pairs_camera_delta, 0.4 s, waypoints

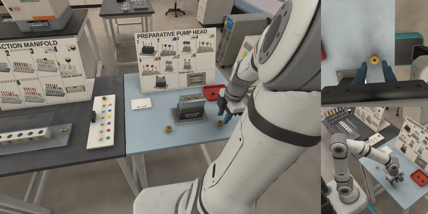R 267 44 653, 1 67 74, 17 73 -66, 36. Camera 1423, 0 -67 -74

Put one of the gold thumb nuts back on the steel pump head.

position x=+0 y=+23 z=+25
